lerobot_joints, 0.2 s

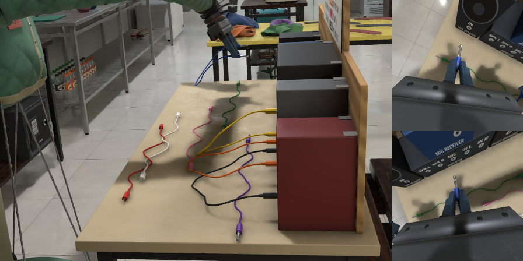R joints 97 -8 -105 81 -111 81 -75, 768 338 178, 49 -10 -87, -19 -98 1, 11. L joints 86 78 -93 114 61 -66 57, 752 530 177, 48 12 -87, 24 -97 0, 11. Torso joints 684. Base. Camera 946 -1605 567, -16 93 -32, 99 15 -7
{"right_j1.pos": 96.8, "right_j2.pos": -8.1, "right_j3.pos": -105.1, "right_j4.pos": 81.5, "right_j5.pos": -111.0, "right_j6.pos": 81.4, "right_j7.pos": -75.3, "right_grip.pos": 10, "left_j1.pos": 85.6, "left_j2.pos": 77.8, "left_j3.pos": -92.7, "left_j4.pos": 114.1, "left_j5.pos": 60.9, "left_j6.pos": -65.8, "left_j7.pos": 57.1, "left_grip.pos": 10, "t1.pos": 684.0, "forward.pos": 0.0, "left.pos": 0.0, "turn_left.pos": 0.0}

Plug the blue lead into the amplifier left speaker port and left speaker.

{"right_j1.pos": 95.4, "right_j2.pos": -11.8, "right_j3.pos": -105.5, "right_j4.pos": 75.8, "right_j5.pos": -112.0, "right_j6.pos": 77.9, "right_j7.pos": -80.8, "right_grip.pos": 0, "left_j1.pos": 84.6, "left_j2.pos": 77.4, "left_j3.pos": -92.7, "left_j4.pos": 109.7, "left_j5.pos": 63.9, "left_j6.pos": -60.8, "left_j7.pos": 47.5, "left_grip.pos": 0, "t1.pos": 683.8, "forward.pos": 0.0, "left.pos": 0.0, "turn_left.pos": 0.0}
